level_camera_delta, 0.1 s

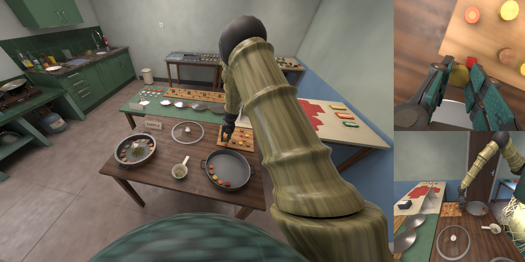R 205 704 656, -3 100 1, 99 4 -14, 28. Camera 801, 0 69 72, 100 0 0

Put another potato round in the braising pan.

R477499456501516504499
